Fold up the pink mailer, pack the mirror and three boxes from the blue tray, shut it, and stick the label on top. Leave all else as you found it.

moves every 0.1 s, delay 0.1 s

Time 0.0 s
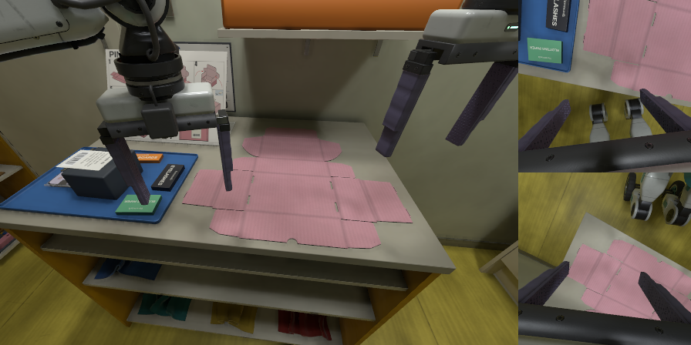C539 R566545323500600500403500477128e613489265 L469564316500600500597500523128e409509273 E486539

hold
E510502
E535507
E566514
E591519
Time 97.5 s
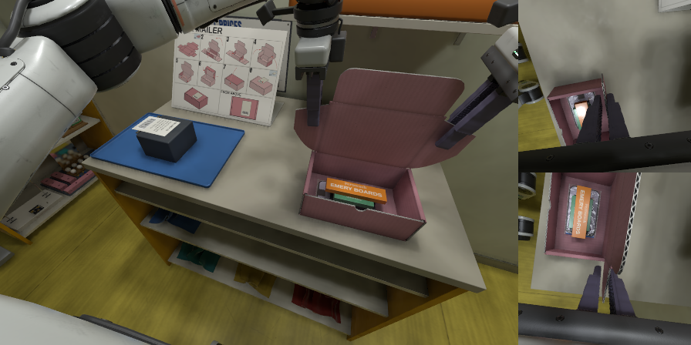C545 R590562333491598517530486594005e616525256 L531562352517598509531486594011e453514316 E516545

R500500500
hold
hold
R500500499501502500500 L500500500500498499500
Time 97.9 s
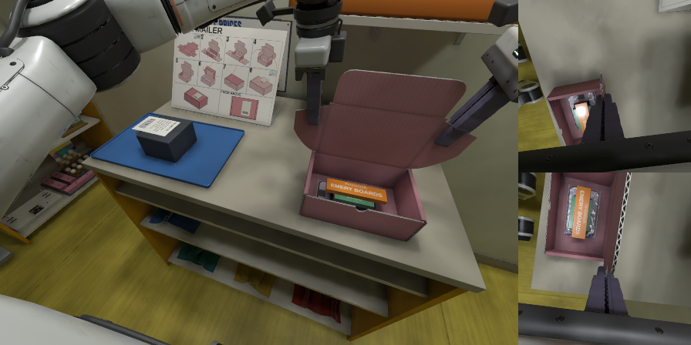C545 R590562333491598517530487594002e616525256 L531562352517598509530486594002e453514316 E516545

R499500497502514502500 L500500497500486497500
R497501495503526503500 L500501494501474496500
R496501494504530504500 L500501493501470495500
R495501494504531504500 L500501492500469494500
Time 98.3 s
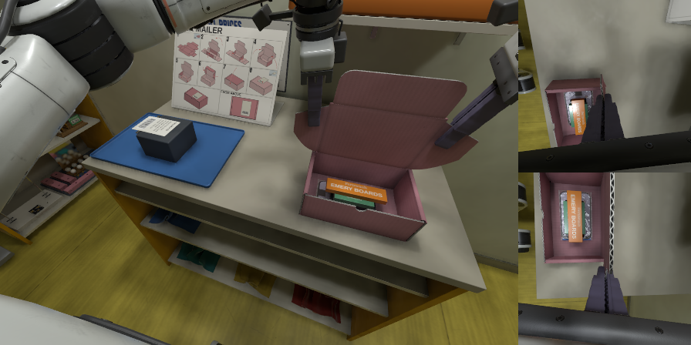C545 R589562332493597521549485586002e618526253 L531562351518597513510485598002e450514316 E516545

R494501494504531505500 L500501492500469494500
R494502495504531506500 L501501492500469494500
R494502495504531506500 L502502493501469493500
R493502495505531506500 L503502493501469493500
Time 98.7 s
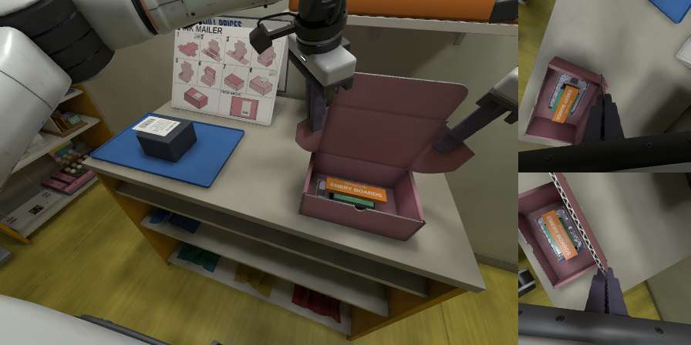C545 R587562329498595530584485553002e622527249 L531562347519595523463485592002e446512316 E516545

R493502495506531506500e503499495 L503502493501469492500
R493502496506530507500e502497496 L504502493501469491500
R492503496507530507500e501500498 L504502493502469491500
R492504496508529507500 L503503492503470490500e506491496
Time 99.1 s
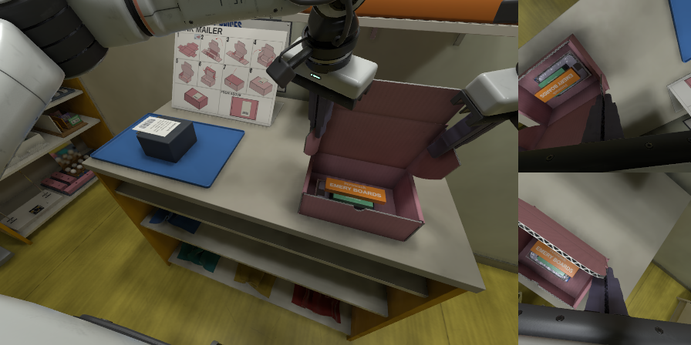C545 R585563327506593537599490508002e623527246 L532564344517593534424491564002e446510315 E516545

R492506493512525506500 L502506490507474489500
R493508490517520503500 L501507489512480489500
R494511488520512500500 L498510487517488490500
R495512488520505497500 L496511487518495492524
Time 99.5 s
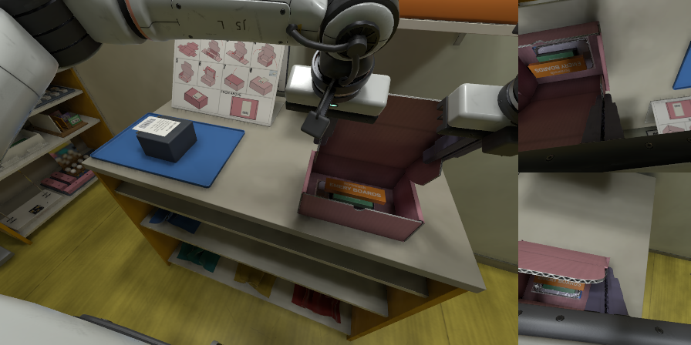C545 R582566324517585550595500469002e625530243 L533566340517585550405501530002e447506314 E516545

R497508492512501497500 L498507492511498496500
L500502498503499499500
hold
R500501500
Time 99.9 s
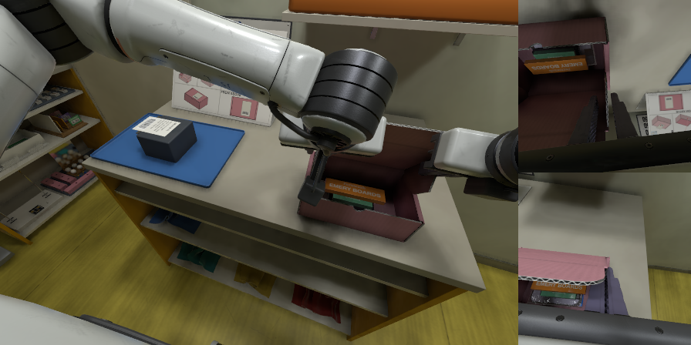C545 R580569321522573565594502466002e628534238 L532569336521573566404503527025e448506314 E516545

hold
hold
L495483488500502502500
L489467479501505503500
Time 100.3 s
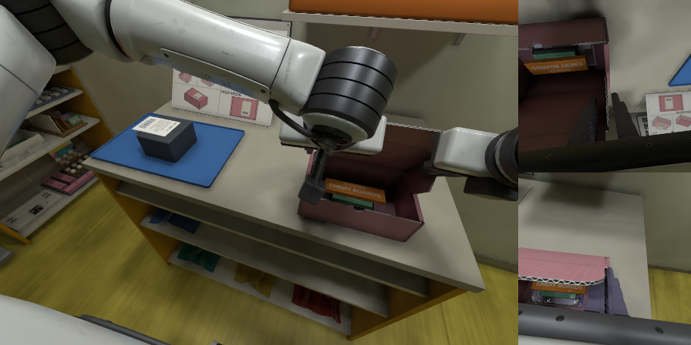C545 R580569321522573565594502466002e628534238 L532569336520573565404503526026e448506313 E516545

L477470485502510506500
L468483496501513508540
L475495502492505498540
L489505501481495487540
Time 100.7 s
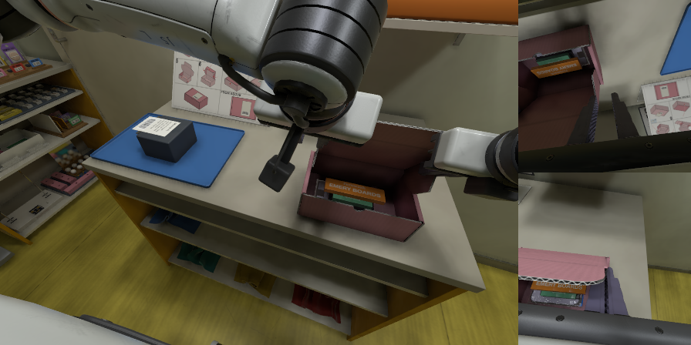C545 R580569321522573565594502466002e628534238 L523557331523573564408495539026e436500311 E516545

L498510501474489481540e467523504
L501510500472487478540
L502508500472486477539
L502508500472486478500
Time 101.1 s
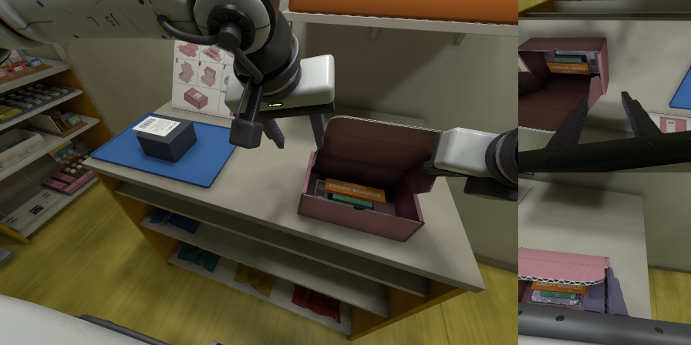C545 R580569321522573565594502466002e628534238 L520560331538584539408531523069e420510313 E516545

L503507501472487478500
L503506502473487477500
L502505502473486477500
L501505503472486478500
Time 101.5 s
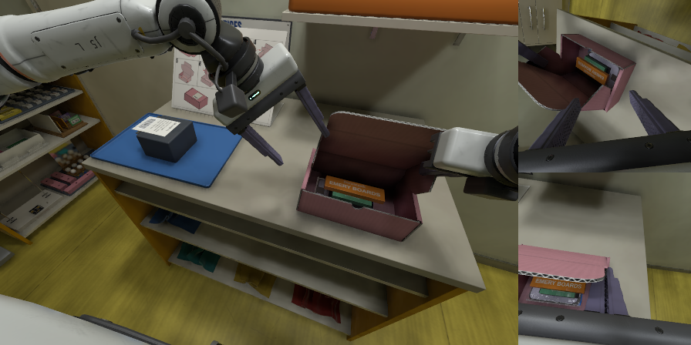C545 R580569321523573565594501465002e627533239 L521563331561578514424563484090e407525312 E516545

L503504502472487478500
L503503503473487478500
L503503504474487478500
L506504504476488481500
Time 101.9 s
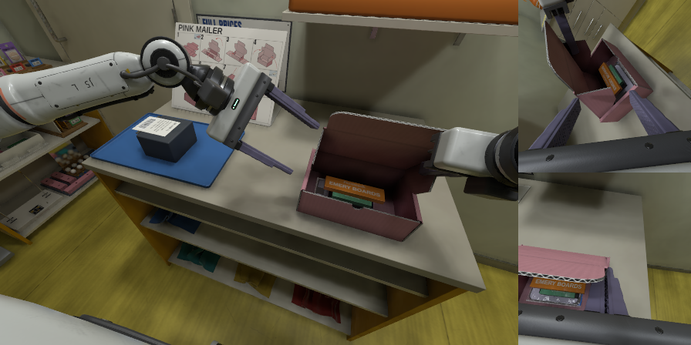C545 R580569321522573565594502465002e628534238 L522565332583556500454567442090e397538306 E516545

L516507503485493488500e502514500
L526511501494497495500
L532514499
R500501500500500501524 L531513499500500500471
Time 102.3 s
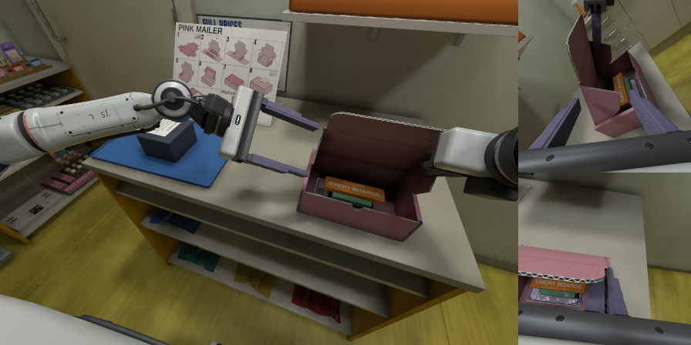C545 R580569321522573565594502465002e628534238 L529568334592538499475557422090e397546306 E516545

L519508500
L506503500
hold
hold
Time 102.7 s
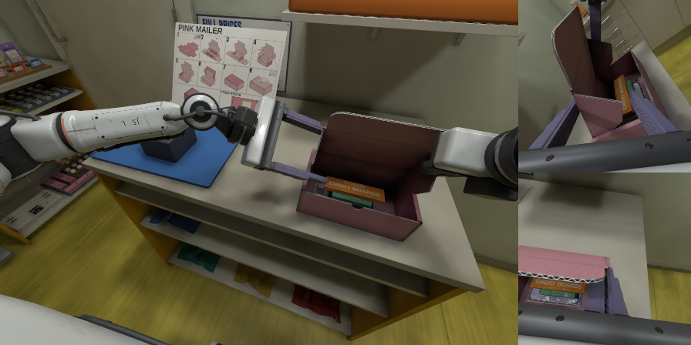C545 R580569321522573565594502465002e627534238 L537572333592538499475557422090e404547310 E516545

hold
hold
hold
R497482489500498499500 L500501499500500500494
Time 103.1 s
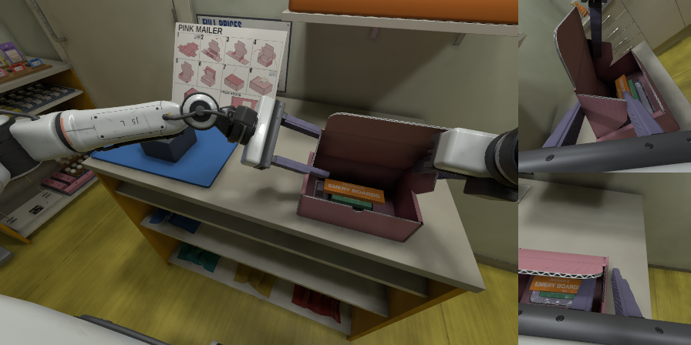C545 R580569321522573565594503465026e628534238 L537571333592538499475557422067e404547310 E516545

R496467477499495497500
R510470475497490493500
R524480480497483491540 L500501500
R521485494499474494540
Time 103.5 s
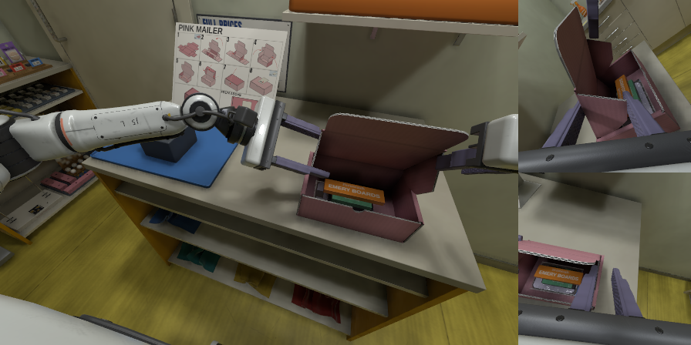C545 R582558312519573565597495477026e630530232 L537571333593538499476558422067e404547310 E516545

R509485507502466497540
R502485514503462499540
R500484515504461501539
R499483515505461501500
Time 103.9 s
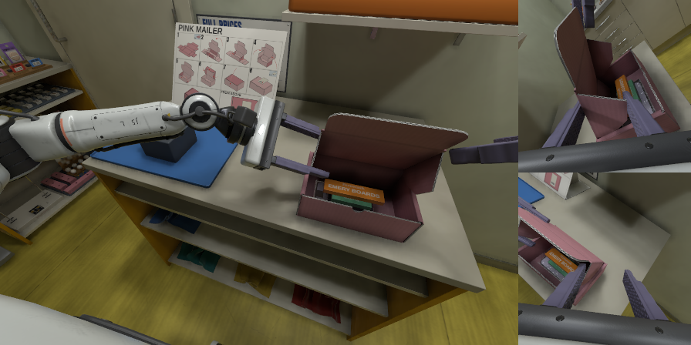C545 R586551315486571569596491528079e633533212 L537571333593538499476558422067e404547310 E516545

R499483514505460501500
R499483513505460501500e497500529
R499483512505461501500e494498541
R495486511504464500500e489496550
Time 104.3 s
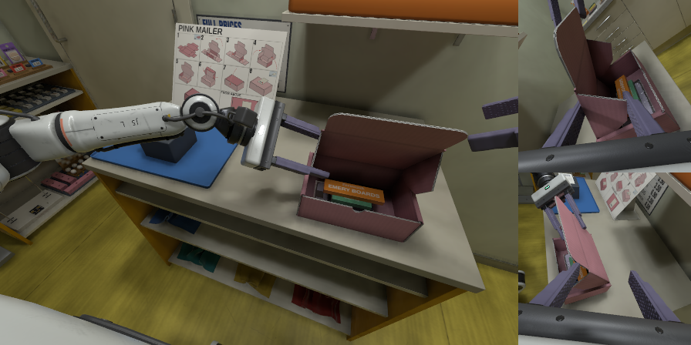C545 R586544321447566553563490577090e633534217 L537572333593538499476557422067e404547310 E516545

R490488511504469500500
R474492513503481500500
R457498515
R451502514500500499500
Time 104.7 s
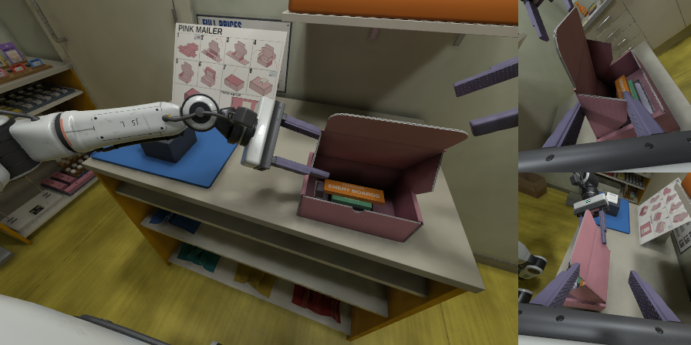C545 R577539326429563532530486594090e628533238 L537572333593538499476557422067e404547310 E516545

R456506509498501499500
R470518496495501497500
R485530483492501494500
R493539481491501490500
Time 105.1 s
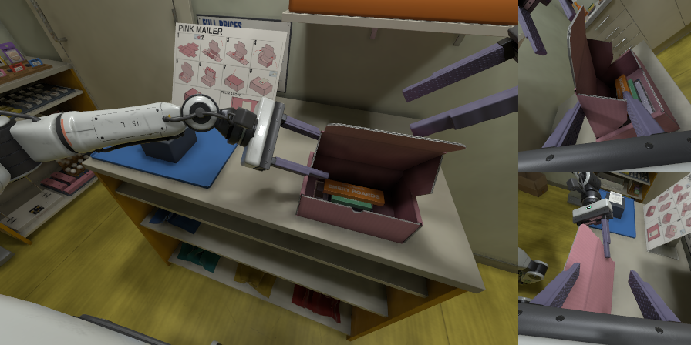C545 R561544327432568529530490595090e625533244 L537572333593538499475558423067e404547310 E516545

R496545488492501486500
R500543502496501484500e495497509
R505538515501501483500
R507525522508502484500
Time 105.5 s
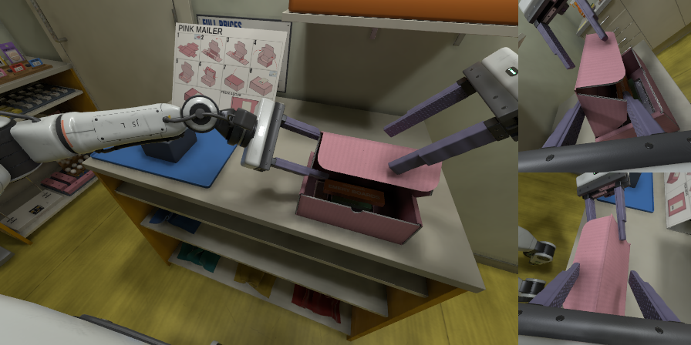C545 R560559324445581523530493595091e624533245 L537572333593538499475558423067e404547310 E516545

R508511522514502487500
R508501518517502489500
R509497516518502490500
R511493516520502490500
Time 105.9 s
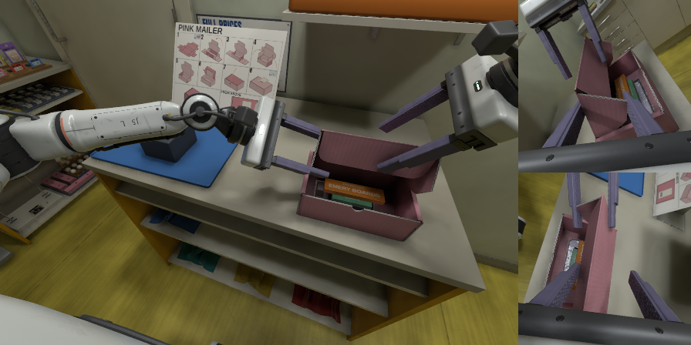C545 R563565333465584541529468590091e624532246 L537572334592538499476557421067e404546310 E516545

R510492513517501492500
R501499496497500501500
R490507480476499511493 L499501498501501500500
R488507478471499513500 L499503498503501500500
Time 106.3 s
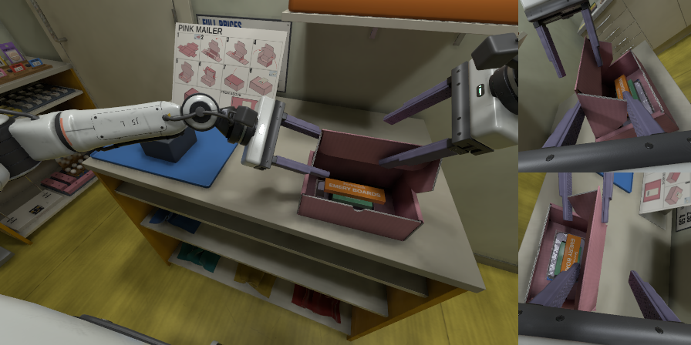C545 R565563336470581551528456586091e625532243 L537571333593538500476557422067e404546310 E516545

R492505482473499510500 L499505497506501499500
R494503485475499509500 L499507497507501498500
R495503486477500508494 L499507497507502499500
R496506487483500505500 L499507496507502499500
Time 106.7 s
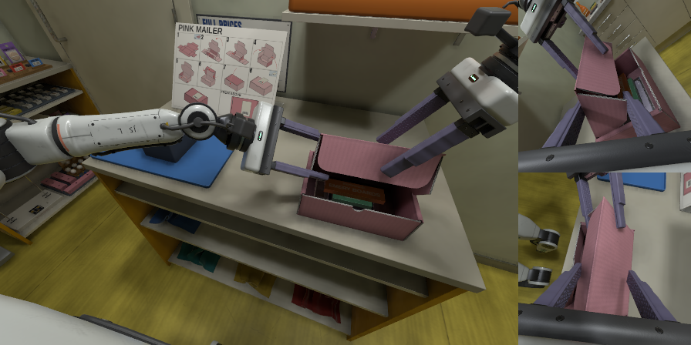C545 R560566327454588510530505595078e619531253 L537573333593535503478563426067e402547309 E516545

R497508490490500503500 L498507496508501499513
R498506494 L499505497
R500503498499500500500
L500501499
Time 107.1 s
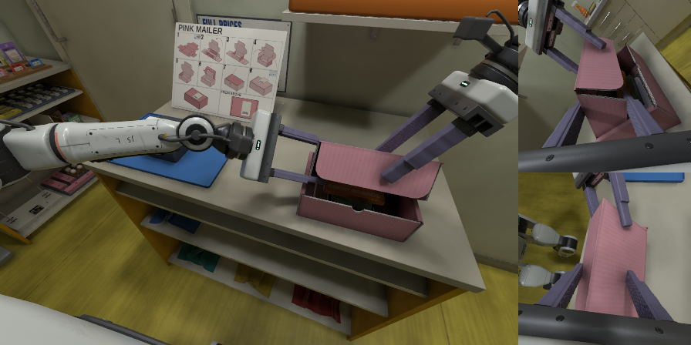C545 R559568323450587499530518594079e617532256 L537575332594533505479569431067e401548308 E516545

L500500499501501500500
hold
L498500500
L488496500
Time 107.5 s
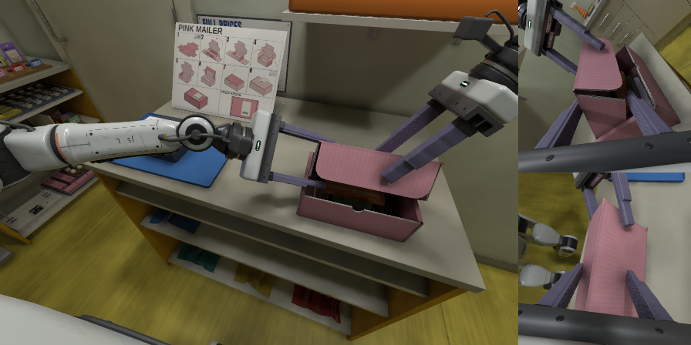C545 R559568323450587499530518594078e617532256 L537575331594533504478570432080e401549308 E516545

L477491499
L471489499
R500502499500500500495 L472489499
R500505499504500499500e506498492 L479486504
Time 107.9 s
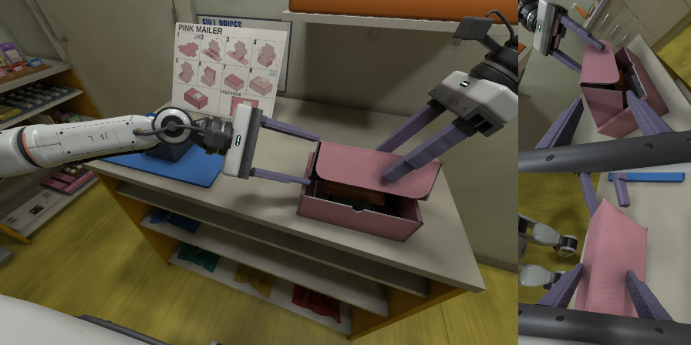C545 R559568323450587499530518594079e617532256 L526571331594534504478570432080e394548303 E516545

R499508498508500497490e510500487 L486483509
R499510497510500496500 L488482512
R499511497510500496497 L488481512
R499512496510500497500 L488481512
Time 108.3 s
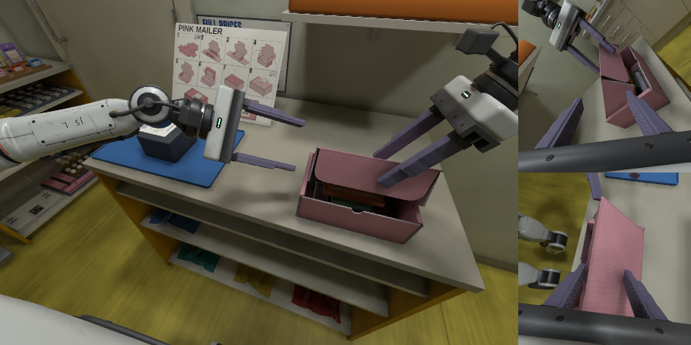C545 R559571323454588511531504595067e620532251 L519564335594534504478570432080e389547299 E516545

R499512496510500497500 L490483511
R499512496509500497500 L494489507
R499512496508500497500 L498496503
R500513496508499497500
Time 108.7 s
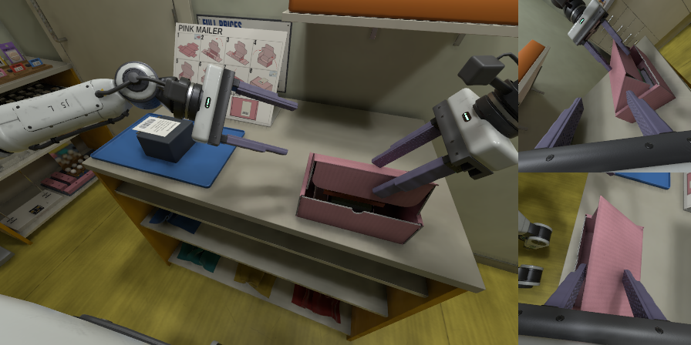C545 R558575321459588525531488594067e625535244 L516558339594534504478570432080e388545299 E516545

R500513496508499497500
R500510497505500498500
hold
hold
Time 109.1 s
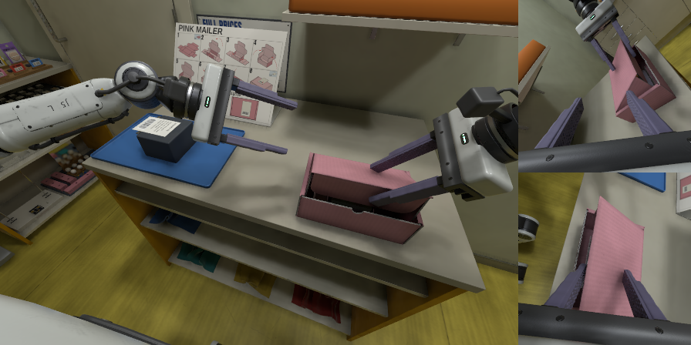C545 R558578320461586535530476592067e628537238 L516557339594534504478570432080e388545299 E516545

hold
hold
hold
L501501501
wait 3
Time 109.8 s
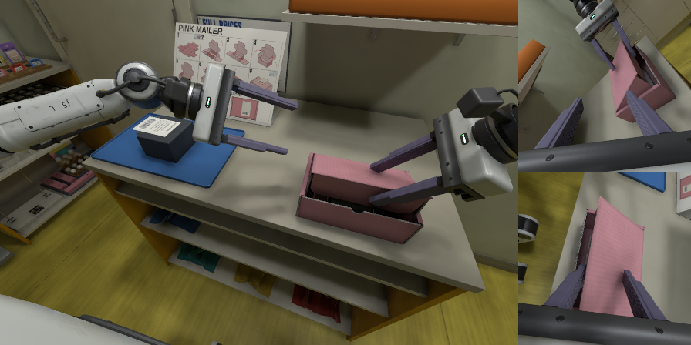C545 R558578320461586534530476593067e628537238 L516558339594534504478570432080e388545299 E516545

R500504497499500500523
R499505494
R498506492499500500500
R498505492
R498506494492500502500
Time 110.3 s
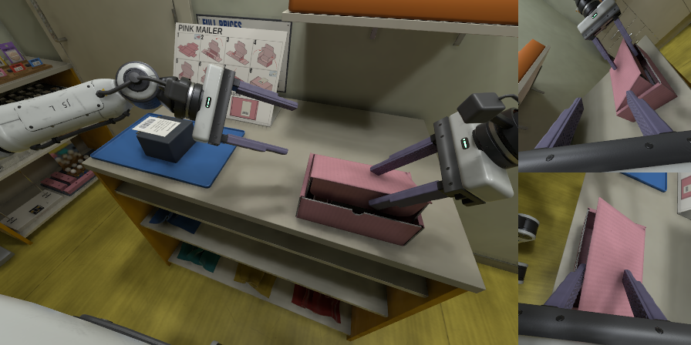C545 R558579318462585535530475592068e628537236 L516558339594534504478570432080e388545299 E516545

R499506496485500504500
R499507497484500505500
R499508498486500504500
R499508499489500503500
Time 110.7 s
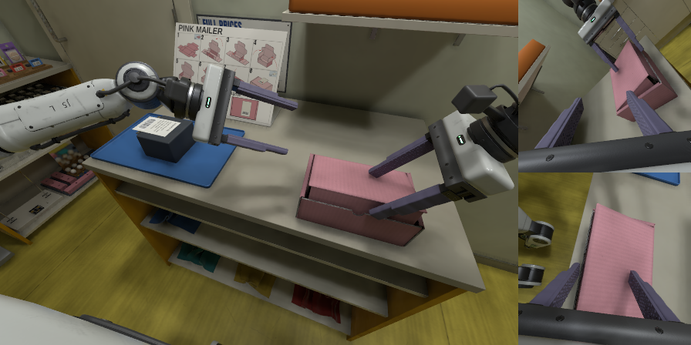C545 R557581316457588521531492595090e627537240 L516558339594534504478570432080e388545299 E516545

R499508500492500502500
R500508500495500501500
R500507500496500501500
R500506500497500501500
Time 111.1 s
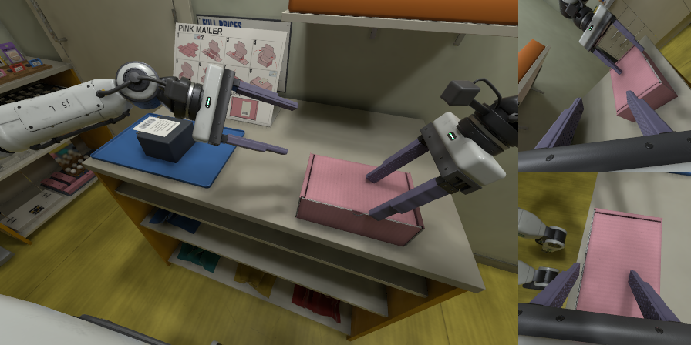C545 R557583316454588511531504595090e625538245 L516558339594534504478570432080e388545299 E516545

hold
hold
R501492502498500500460 L503505492513512503460
R505479505499500499460 L507509483527524505460
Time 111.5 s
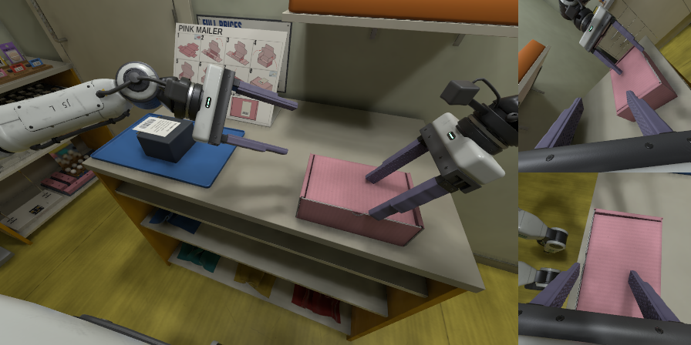C545 R557583316453588511531505595090e624538245 L516558339594534504478570432080e388545299 E516545

R515480517504500497460e498486503 L508510480531528505460
R526491527508501496500e499491502 L507510479532528505500
R533499534509502495460 L507510480532527505460
R535502536510502494460 L506510482532527505461
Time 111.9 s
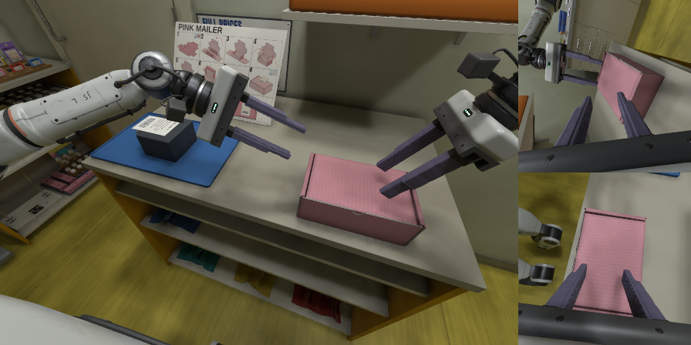C545 R564576323457589515531499595055e623534247 L519562331589543485454587482040e395548304 E516545

R535503536511502493460 L505512482532528506500
R535504534511502493460 L505512483532528506500
R528511527509502495462 L506511483531528506500
R518520517506501497500 L506511484531527505500
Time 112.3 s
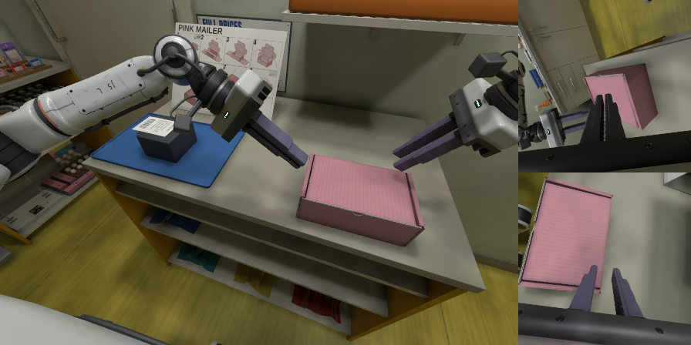C545 R579578338466589529533482593017e622535248 L521567323576560475453577544000e404547310 E516545

R509530507503501498500 L505512485532527505500
R502533499 L504511486532528506500
R499521497 L505510487531528506500e520486509
R499507499e501501498 L506510487531527505500e517485507
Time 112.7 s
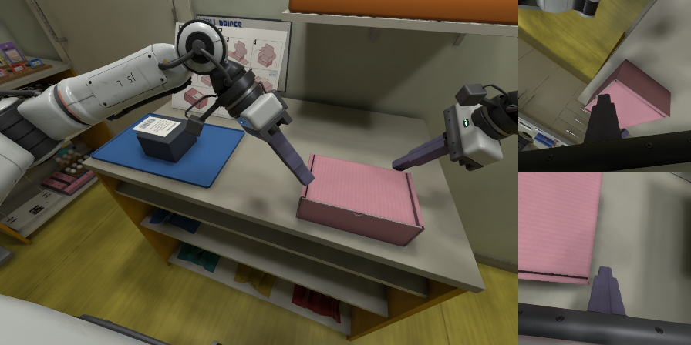C545 R584588343469589534533476591000e623540247 L523571317562576479474545585000e413542315 E516545

L506510487531527505500
L506510488530527505500
L506515491526522505500
L505521495520517503500
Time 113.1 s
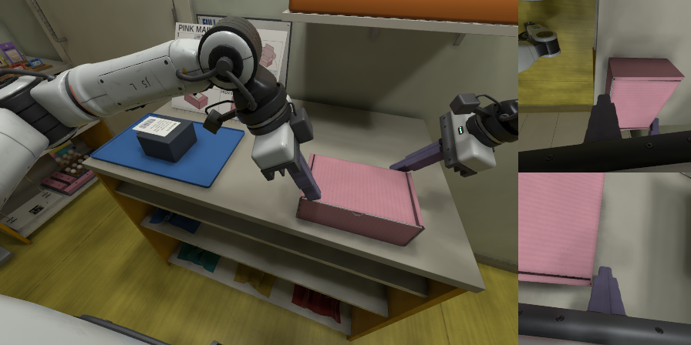C545 R584591342469589535534476591000e623540247 L526576311549587495513498599000e421536318 E516545

L503530499510509502500
R501500497 L500536506
R506501484 L493527525500500500500
R510502470 L485514543
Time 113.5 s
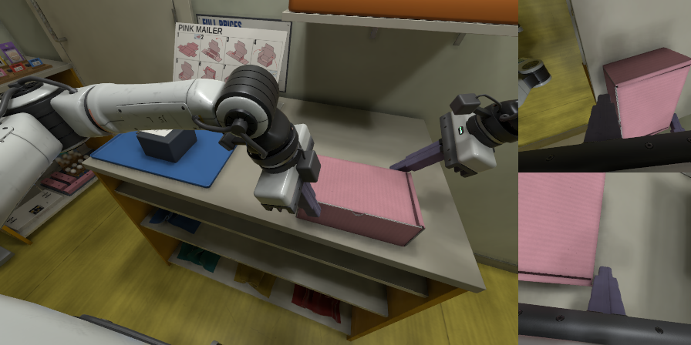C545 R584591342469589535534476591000e624540246 L528589310545589507533476591000e424540318 E516545

R508502466 L487506547
R503502470 L494503542
R499501474 L502501538
R496500475 L507500536
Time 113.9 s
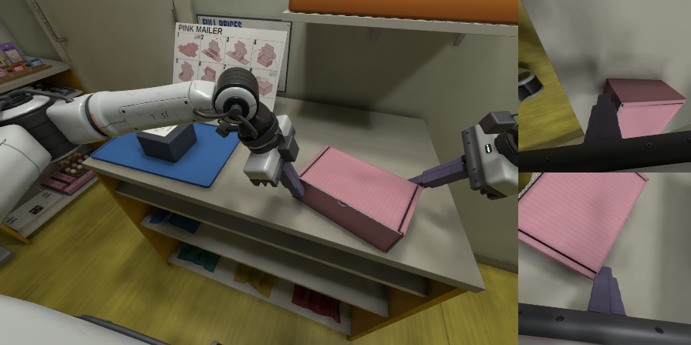C545 R587591329470588535534475591000e629540233 L523593329545589507534476591000e418543316 E516545

R492500476 L512500535
R489500478 L515500534
R486501478 L518499530
R483500477 L520499526
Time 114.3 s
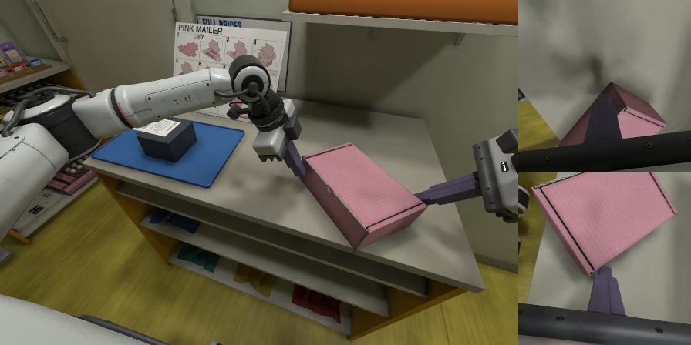C545 R584591318470589535534476591000e632540225 L528593345545589506534476591000e426543318 E516545

R479500478 L522499522
R475500480 L524499520
R472502479 L528498522
R472501477 L528496523
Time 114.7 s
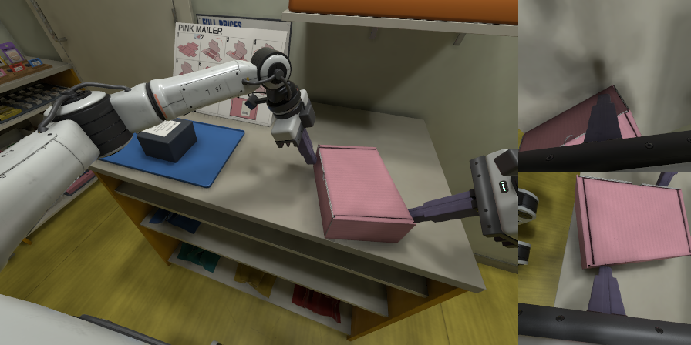C545 R575592308470589535534476591000e633540220 L537593355545589506534476591000e439543320 E516545

R489493482 L512489517
R506483490 L494481510
R511472495500499500500e502489491 L488471506
R508467497e502489496 L491467503
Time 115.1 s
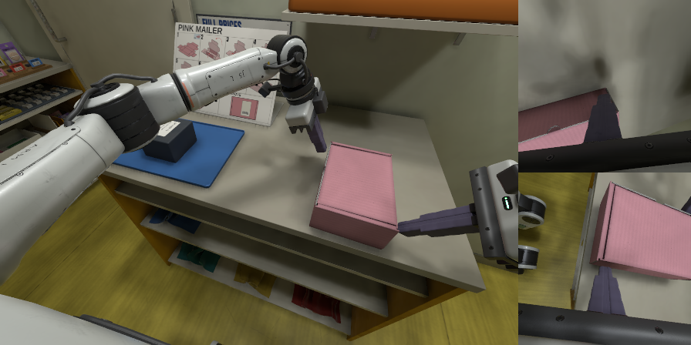C545 R569590301470589535534476591000e633539216 L543589362545589506534476591000e448539319 E516545

R504478498e500494500 L496478501
Re500498501
R500500501 L500500501
R500500501
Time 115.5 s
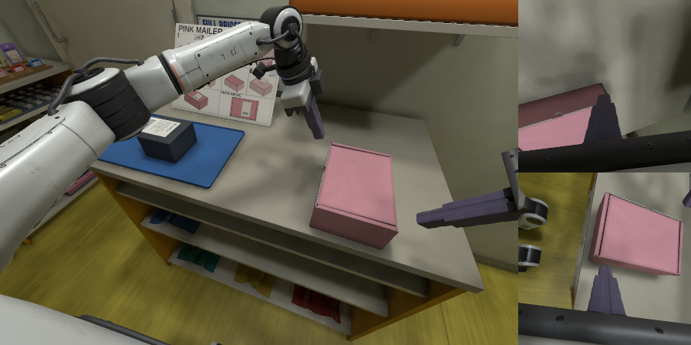C545 R572580300470589535533476591000e633536215 L540579363546589507533476591000e447535320 E516545

R501499500499502501528 L496500500499499499540
R504496500497513503500 L477497502494493496540
R508492500494524505500 L455493505490485494540
R508490500492529506500 L444492507488482493540
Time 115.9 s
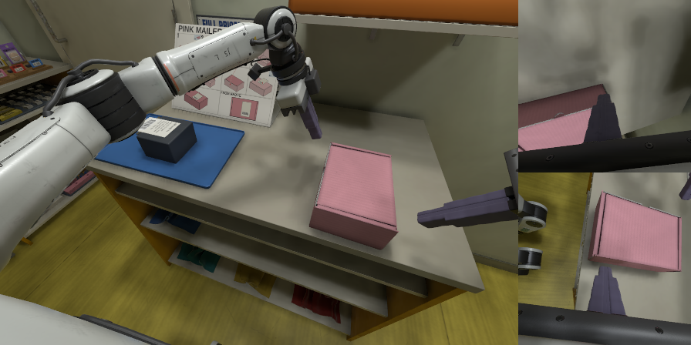C545 R572579300470589535541479588000e633536215 L536579364547588506528479593000e442536320 E516545

R509491499492530507500 L444493506487482492533
R510492499492529507500 L445493507487483492500
R510491499492529506500 L445492506487483493500
R509490499492530506500 L446492506487482493500
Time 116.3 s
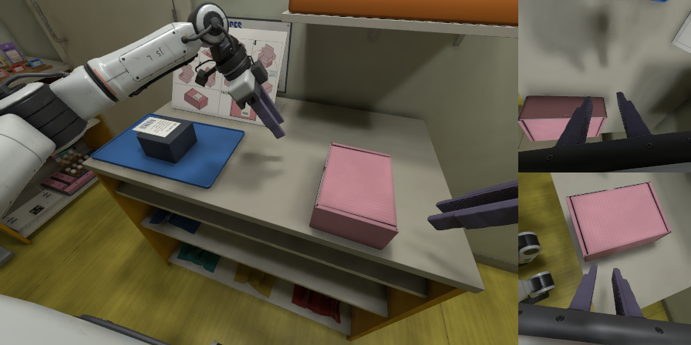C545 R577575299477590536577494563028e633534215 L511575367556583504500495600045e419540317 E516545

R509490499492530507500e499492504 L445493507487482493500
R509491498492529507500 L445492507488483493500e463498481
R509491498492529506500 L445492507488483493500
R509491498492530506500 L445491508488482493500
